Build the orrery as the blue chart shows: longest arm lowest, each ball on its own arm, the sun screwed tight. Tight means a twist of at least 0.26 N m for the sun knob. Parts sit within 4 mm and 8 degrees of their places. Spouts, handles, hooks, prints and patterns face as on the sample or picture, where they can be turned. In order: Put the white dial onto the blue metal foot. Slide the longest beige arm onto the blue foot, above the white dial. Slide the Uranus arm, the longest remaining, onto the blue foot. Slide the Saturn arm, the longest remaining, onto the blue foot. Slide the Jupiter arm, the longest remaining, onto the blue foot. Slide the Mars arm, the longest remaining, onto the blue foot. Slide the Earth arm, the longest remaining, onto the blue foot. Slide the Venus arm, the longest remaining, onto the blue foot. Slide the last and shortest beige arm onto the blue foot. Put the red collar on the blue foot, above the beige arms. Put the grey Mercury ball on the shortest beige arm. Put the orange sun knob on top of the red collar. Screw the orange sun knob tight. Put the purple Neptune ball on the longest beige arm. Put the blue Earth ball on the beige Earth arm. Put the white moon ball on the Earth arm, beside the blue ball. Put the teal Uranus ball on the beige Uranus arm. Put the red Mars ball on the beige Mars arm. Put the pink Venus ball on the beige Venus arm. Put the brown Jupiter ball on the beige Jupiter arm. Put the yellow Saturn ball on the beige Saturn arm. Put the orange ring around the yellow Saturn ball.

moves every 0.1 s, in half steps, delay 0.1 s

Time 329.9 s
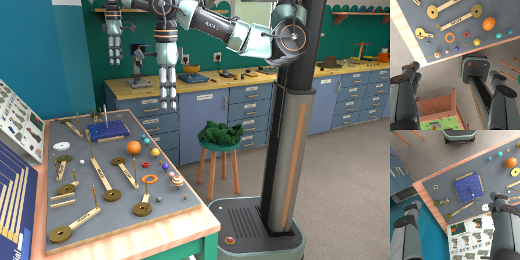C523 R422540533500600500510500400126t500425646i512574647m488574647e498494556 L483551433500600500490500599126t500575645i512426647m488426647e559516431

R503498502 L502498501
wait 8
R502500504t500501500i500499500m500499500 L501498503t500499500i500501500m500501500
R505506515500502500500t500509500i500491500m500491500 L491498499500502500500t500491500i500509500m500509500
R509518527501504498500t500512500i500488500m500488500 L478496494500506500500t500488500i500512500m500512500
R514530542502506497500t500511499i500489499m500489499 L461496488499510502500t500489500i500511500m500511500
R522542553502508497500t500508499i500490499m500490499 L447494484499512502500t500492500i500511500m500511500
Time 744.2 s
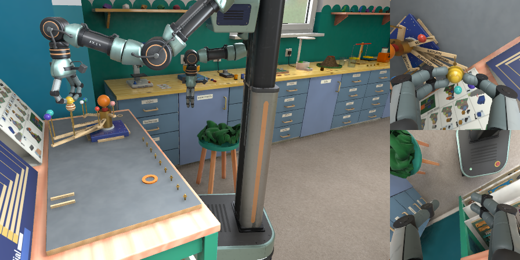C523 R496606598500600503492503400059t500461646i512538646m488538646e574532603 L394569473500600500477500403023t500521629i512480631m488483631e472527476

L500530500
L502526501
L502520501
L502514501
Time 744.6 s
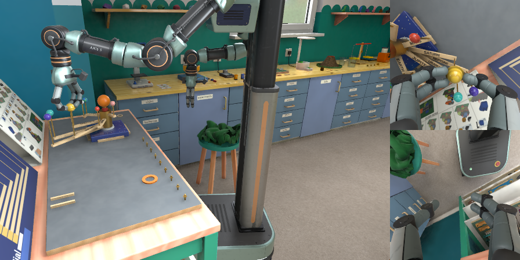C523 R496606598500600503492503400059t500461646i512538646m488538646e574532603 L394575472500600500477500403023t500521629i512480631m488483631e472528475

L503512499
hold
hold
L503504499
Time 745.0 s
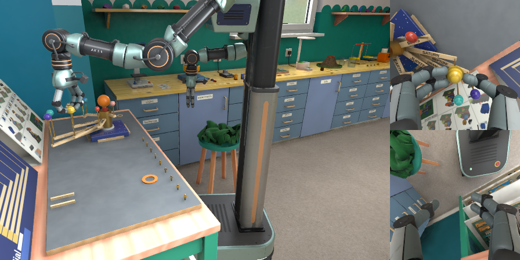C523 R496606598500600503492503400059t500461646i512538646m488538646e574532603 L393577473499600500477500403023t500521629i512480631m488482630e472528475

hold
Lt500497499
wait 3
L503504499
L503510499
L503514499
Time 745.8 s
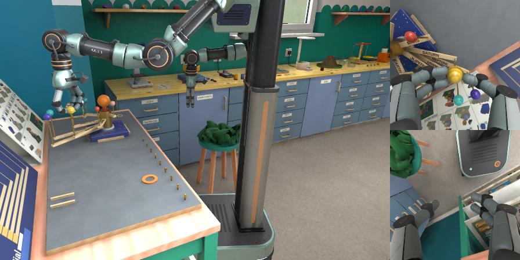C523 R496606598500600503492503400059t500461646i512538646m488538646e574532603 L393577473499600500477500403023t500521629i512480631m488482630e472528476

hold
L504510498
hold
hold
L504514498
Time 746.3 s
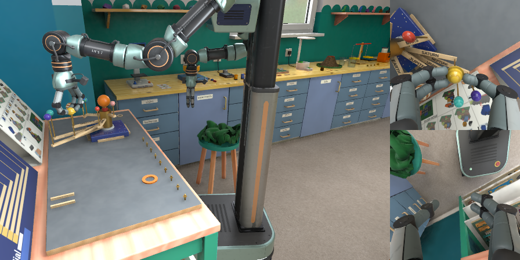C523 R496606598500600503492503400059t500461646i512538646m488538646e574532603 L393578473499600500477500403023t500521629i512480630m488482630e472528475

L504520498
L505524499
L503522499
hold
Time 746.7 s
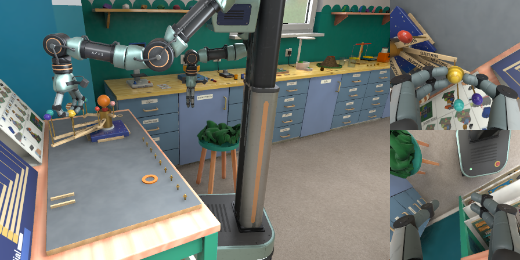C523 R496606598500600503492503400059t500461646i512538646m488538646e574532603 L393580472499600500477500403023t500522629i512480630m488482630e473528475

L505514499
hold
hold
Lt500498499
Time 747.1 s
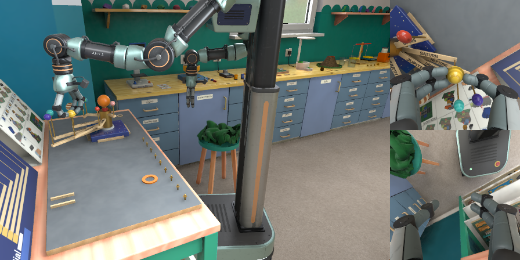C523 R496606598499600503492503400059t500461646i512538646m488538646e574532603 L393580473499600500477499403023t500522628i512480630m488483630e473528475

Lt500499500i500501500m500501500
Lt500501500i500499500m500499500
Lt500502500i500497500m500497500
Lt500504501i500496501m500496501
Lt500505501i500495501m500495501
Lt500504501
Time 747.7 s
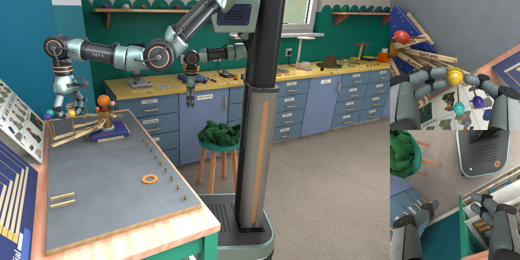C523 R496606598500600503492503400059t500461646i512538646m488538646e574532603 L393582472500600500477500403029t500525628i512478630m488479630e473529475

Lt500501500i500498500m500497500
Li500499500m500497500
Lt500499500
L500498500t500500501
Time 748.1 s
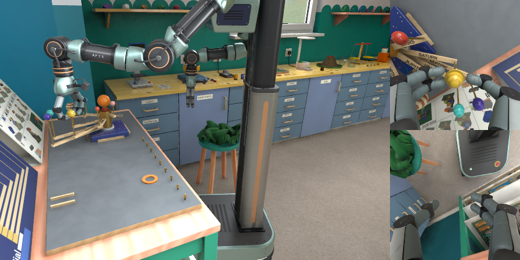C523 R496606598500600503492503400059t500461646i512538646m488538646e574532603 L394582472500600500477500403035t500527628i512475630m488476630e473529475

L500490500
L500482500
L502476501
L503474499
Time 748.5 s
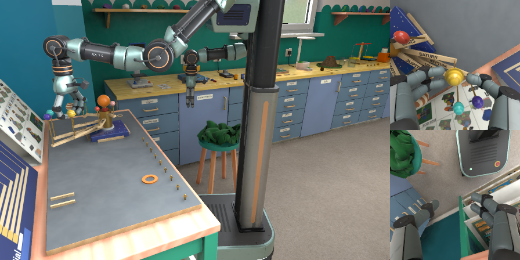C523 R496606598500600503492503400059t500461646i512538646m488538646e574532603 L393581472500600500477500403035t500527629i512475630m488475630e473529475

L503472499
L509472496
L529470483
L550478467t500504500i500495500m500495500
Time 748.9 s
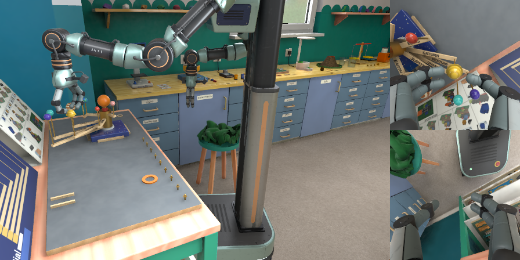C523 R496606598500600503492503400059t500461646i512538646m488538646e574532603 L394575472500600500477500403035t500527629i512475630m488475630e474530475

L560492459t500507502i500492502m500492502
L558508463
L547514470
L533512480
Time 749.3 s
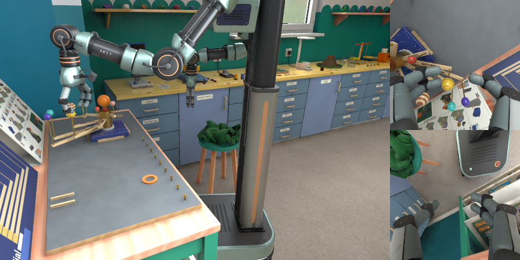C523 R496606598500600503492503400059t500461646i512538646m488538646e574532603 L404574465499600500477500403047t500533631i512468632m488469632e481536470

L534512479
L547520470
L567528456
L582534447
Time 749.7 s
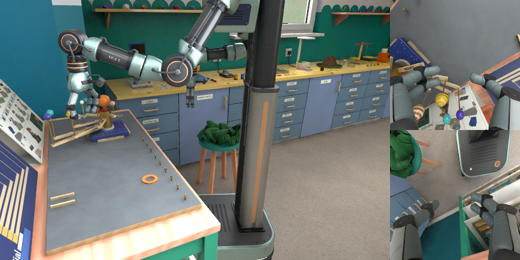C523 R496606598500600503492503400059t500461646i512538646m488538646e574532603 L412577460500600500477500403050t500534631i512467632m488467632e489540466

L589538442
L590538440
L590538440
L589538442
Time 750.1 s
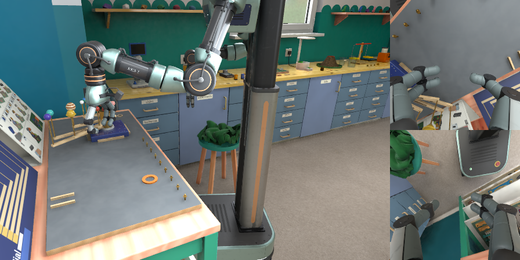C523 R496606597500600503492503400059t500461646i512538646m488538646e574532603 L429585449499600500477500403050t500534631i512467632m488467632e506545453

L588538444
L588538444
L589540442
L588538444
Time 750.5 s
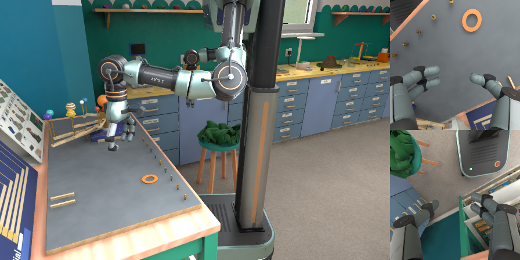C523 R496606597500600503492503400059t500461646i512538646m488538646e574532603 L447593437500600500477499403050t500534631i512467632m488467632e527541436

L581534449
L569528456
L550520467
L530512481
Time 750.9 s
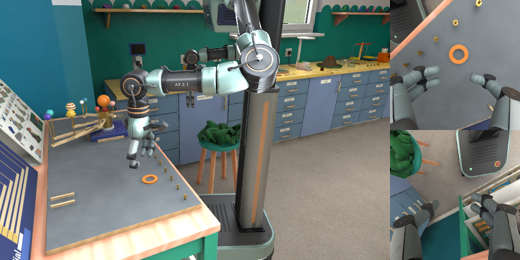C523 R496606597500600503492503400059t500461646i512538646m488538646e574532603 L465601425500600500477500403050t500534631i512467632m488467632e543526419

L514508492
L505506499
L500504500
hold
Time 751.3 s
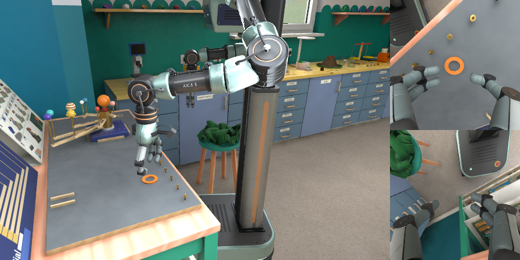C523 R496606597500600504492503400059t500461646i512538646m488538646e574532603 L468603424500600500477500403050t500534631i512467632m488467632e545524418

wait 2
L501498503
hold
L500498504
hold
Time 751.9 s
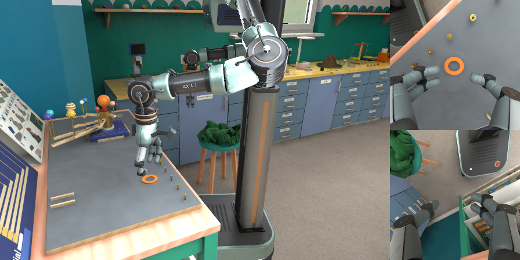C523 R496606597500600504492503400059t500461646i512538646m488538646e574532603 L468603423500600500477500403050t500534631i512467632m488467632e545525418

hold
hold
L499506502
L501514503
L501528503
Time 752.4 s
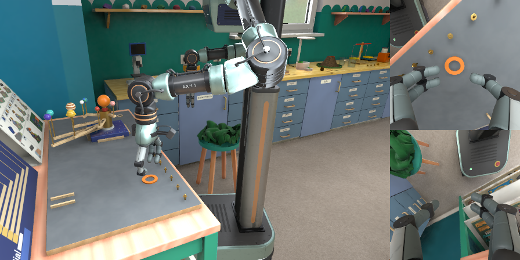C523 R496606597500600504492503400059t500461646i512538646m488538646e574532603 L468603424500600500477500403050t500534631i512467632m488467632e544526419

L499538502
L498536503
L501528503
L502518501
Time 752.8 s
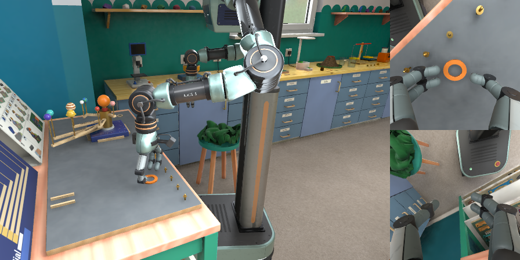C523 R496606597500600503492503400059t500461646i512538646m488538646e574532603 L467610424500600500477500403050t500534631i512467632m488467632e544531424

L500512500t500495498i500504498m500504498
L500508500t500488498i500512498m500512498
L500504500m500511499
Li500505500m500505500
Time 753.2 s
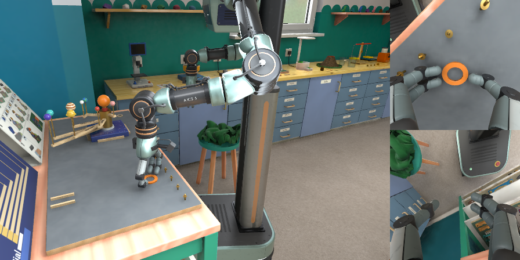C523 R496606597500600503492503400059t500461646i512538646m488538646e574532603 L467614424500600500477500403039t500528630i512472631m488473631e543533427

L502502501t500498499i500501499m500501499
Lt500495497i500503498m500502498
hold
Lt500496498
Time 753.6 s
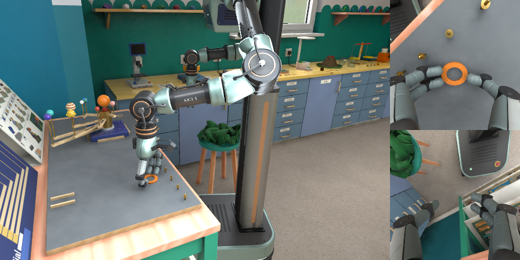C523 R496606597500600503492503400059t500461646i512538646m488538646e574532603 L467614424500600500477500403038t500528630i512472631m488473631e543533427

Li500504499m500503499
L502500501
L502494501t500494498i500505499m500504498
L502486501
L494472506
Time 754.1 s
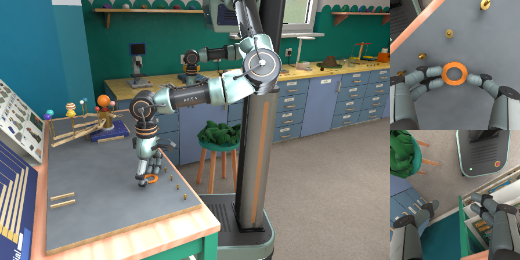C523 R496606597500600503492503400059t500461646i512538646m488538646e574532603 L467613424500600500477500403038t500528630i512472631m488473631e544533427

L483460513
L460448527
L443438540
L428432549
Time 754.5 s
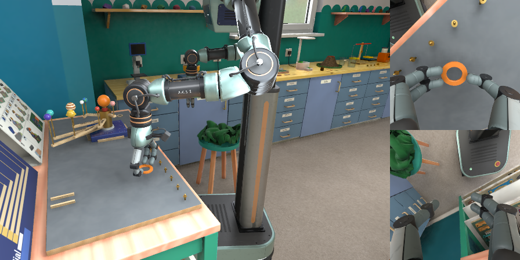C523 R496606597499600504492504400059t500461646i512538646m488538646e574532603 L460603429499600500477500403038t500528630i512472631m488473630e539534427

L421430553
L419432556
L419434556
L416438557
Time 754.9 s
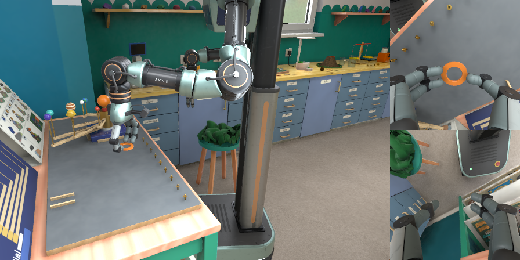C523 R496606597500600504492503400059t500461646i512538646m488538646e574532602 L446591438500600500477500403038t500528630i512472631m488473630e527540435

L415442558
L411448561
L411454561
L411458561
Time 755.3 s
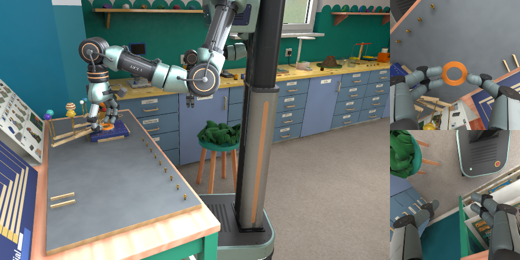C523 R496606597500600504492503400059t500461646i512538646m488538646e574532602 L428580450500600500477500403038t500528630i512472631m488473630e507544451

L410460562
L408464563
L408470563
L412476559
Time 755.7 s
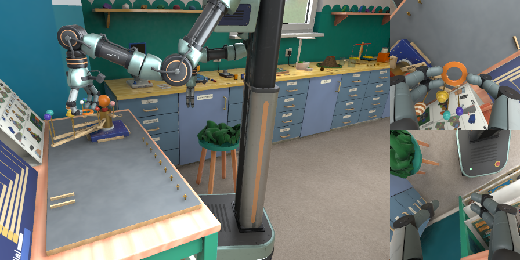C523 R496606598500600503492503400059t500461646i512538646m488538646e574532602 L406572464500600500477500403038t500528630i512472631m488473630e482536469

L428480549
L448484536
L468490522
L488498509
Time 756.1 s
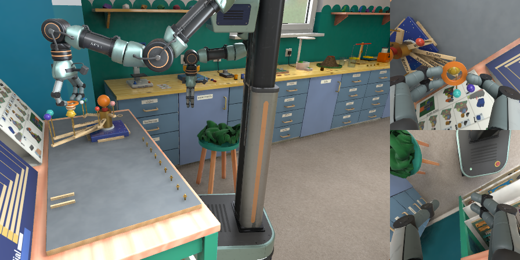C523 R496606598500600503492503400059t500461646i512538646m488538646e574532603 L394569472500600500477500403038t500528630i512472631m488473630e472527475

L498502503
hold
L503500499
hold
hold
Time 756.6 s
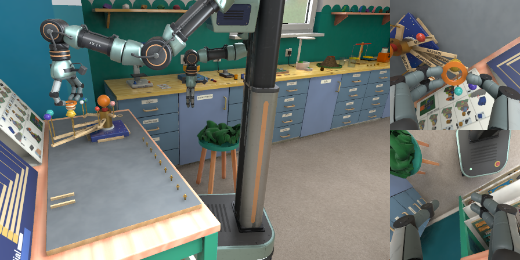C523 R496606598500600503492503400059t500461646i512538646m488538646e574532603 L393570473500600500477500403038t500528630i512472631m488473630e471527476

hold
hold
L504498498
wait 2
L503498499
hold
L503500499
L500508500
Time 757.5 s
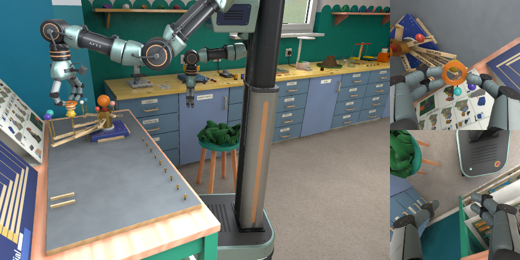C523 R496606598500600503492503400059t500461646i512538646m488538646e574532603 L394570472500600500477500403038t500528630i512472631m488473630e472527475

L498518499
L498528499
L501532498
L503528499
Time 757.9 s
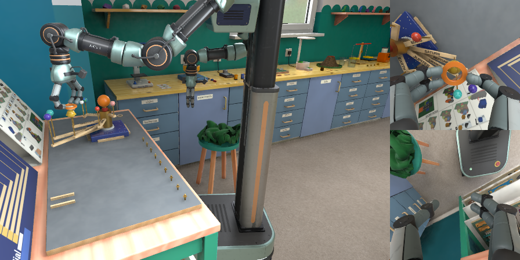C523 R496606598500600503492503400059t500461646i512538646m488538646e574532603 L393573472500600500477500403038t500528630i512472631m488473630e472527475

L503520499
L500514500
L500512500
Li500506498m500505499
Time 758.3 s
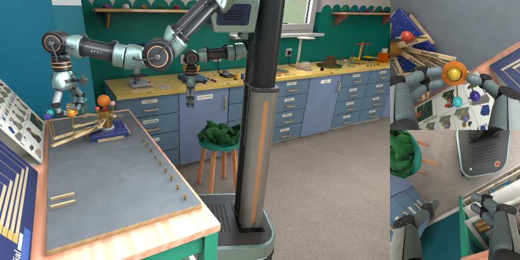C523 R496606598500600503492503400059t500461646i512538646m488538646e574532603 L393579472500600500477500403038t500528630i512472631m488473630e472528475

L503502499
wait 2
Lt500497499i500503499m500503499
Lt500500501i500501500m500501500
Lt500502500i500498500m500498500
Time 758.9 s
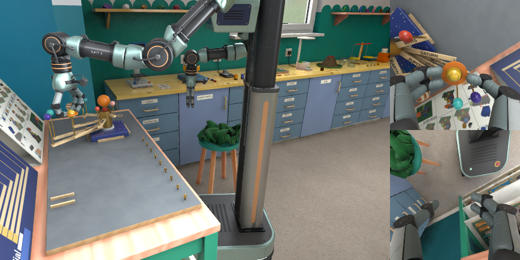C523 R496606598500600503492503400059t500461646i512538646m488538646e574532603 L393579472500600500477500403038t500528630i512472631m488473630e472528475

Lt500503500i500497500m500497500
Lt500504500i500496501m500496500
hold
Li500499500
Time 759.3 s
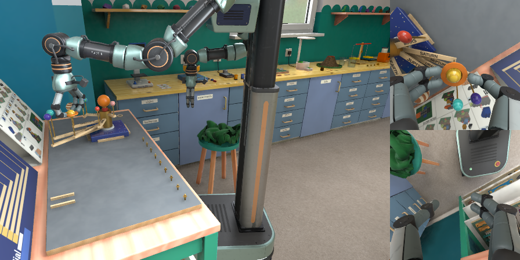C523 R496606598500600503492503400059t500461646i512538646m488538646e574532603 L393580472500600500477500403044t500531630i512469631m488470631e472528475

hold
L502492501
L502484501
L501474498
L500470496
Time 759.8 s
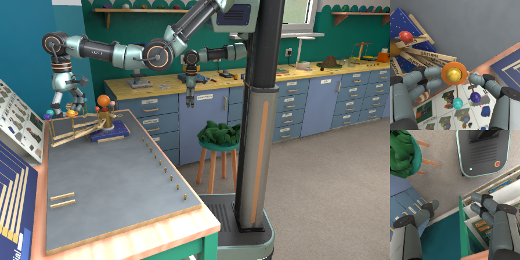C523 R496606598500600503492503400059t500461646i512538646m488538646e574532603 L393578472500600500477500403047t500532630i512468631m488469631e472528475

L500468484
L500466469
L501468463t500504505i500491511m500491511
L501476468t500509512i500492513m500491513
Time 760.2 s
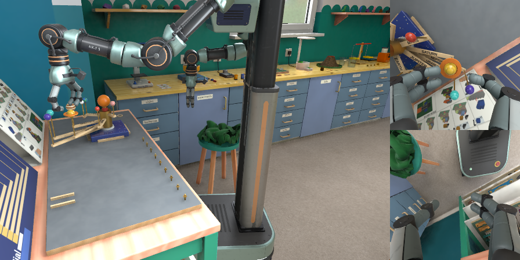C523 R496606598500600503492503400059t500461646i512538646m488538646e574532603 L393572469500600500477500403047t500532630i512468631m488469631e471527473

L499480467t500511513
L499474452i500496505m500496505
L498464433
L497456414m500498502
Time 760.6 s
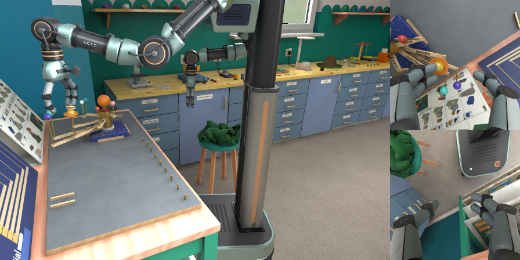C523 R496606598500600503492503400059t500461646i512538646m488538646e574532603 L392568461500600500477500403067t500543644i512459644m488459644e470525468

L496452406
L497456414
L500464432
L499474455
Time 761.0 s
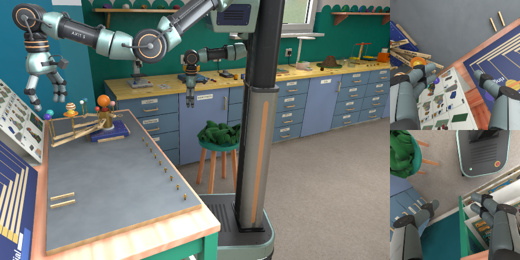C523 R496606597500600503492503400059t500461646i512538646m488538646e574532603 L391559444500600500477500403070t500544644i512457645m488457645e468519457

L500486477
L501492491
hold
hold
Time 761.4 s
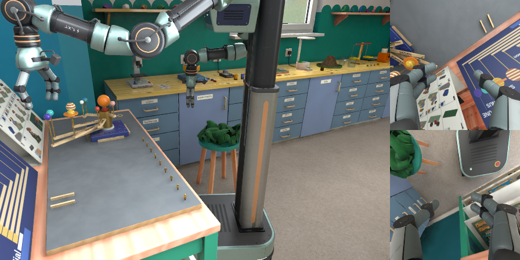C523 R496606597500600503492503400059t500461646i512538646m488538646e574532603 L391556437500600500477500403070t500544644i512457645m488457645e467516453

hold
hold
hold
L501498503
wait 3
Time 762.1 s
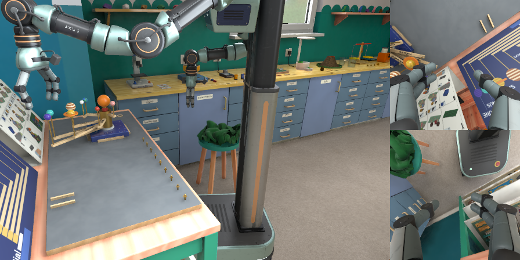C523 R496606597500600503492503400059t500461646i512538646m488538646e574532603 L391556437500600500477500403070t500544644i512457645m488457645e467516453

hold
hold
hold
hold
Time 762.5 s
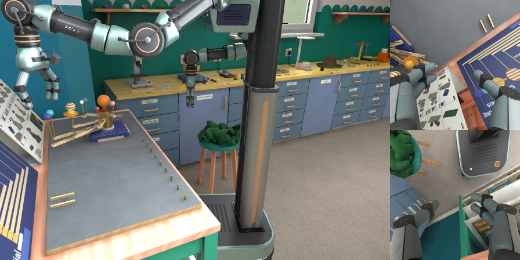C523 R496606597500600503492503400059t500461646i512538646m488538646e574532603 L391556437500600500477500403070t500544644i512457645m488457645e467516453

hold
hold
hold
hold
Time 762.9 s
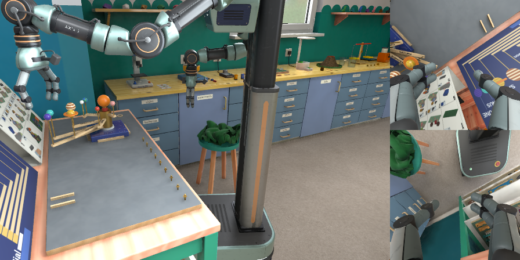C523 R496606597500600503492503400059t500461646i512538646m488538646e574532603 L391556437500600500477500403070t500544644i512457645m488457645e467516453

done
